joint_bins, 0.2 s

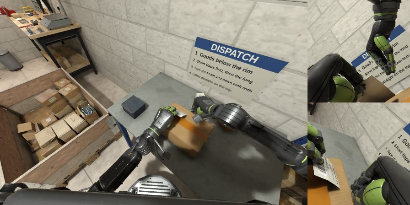R joints 30 56 -45 130 25 -66 50, 455 -189 957, 23 6 -97, 94 23 24, 0, tips 14 39 123, 22 48 125, 4 49 125, -13 51 122, -28 53 109. L joints -2 8 -40 109 -65 -4 68, 430 -88 962, 72 -55 -44, -34 28 -90, 0, tips 15 -41 123, 20 -51 125, 4 -51 125, -12 -45 120, -27 -49 109. Torso joints 468. Base. Head 3 50. Camera 100 3 1433, 64 3 -76, 5 -100 0

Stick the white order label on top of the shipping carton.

125 126 123 119 127 156 113 0 128 128 128 128 128 128 128 128 128 128 128 128 128 128 128 107 108 151 121 117 159 114 1 129 122 123 128 132 125 128 131 127 128 129 128 128 128 128 128 128 128 128 128 128
